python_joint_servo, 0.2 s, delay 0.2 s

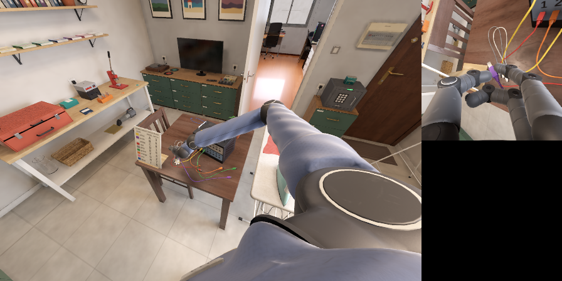R joints 68 45 -104 100 -20 -51 -100, 888 -236 907, 72 -2 -69, -58 -58 -58, 0, tips 0 -11 166, 15 13 176, -15 -25 119. Torso joints 911. Base. Camera 127 -52 1731, 61 -39 -69, -54 -84 0
arm.servo_j([1.195, 0.786, -1.815, 1.737, -0.345, -0.897, -1.748])
arm.gripper.move(0.000)
arm.move_thumb(0.000, -0.011, 0.166)
arm.move_index(0.015, 0.013, 0.176)
arm.move_middle(-0.015, -0.025, 0.119)
torso.move(0.911)
base.move(0.000, 0.000, 0.000)

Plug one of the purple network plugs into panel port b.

arm.servo_j([1.013, 0.740, -1.482, 1.700, -0.755, -1.199, -1.215])
arm.move_thumb(0.000, -0.001, 0.160)
arm.move_index(0.015, -0.002, 0.170)
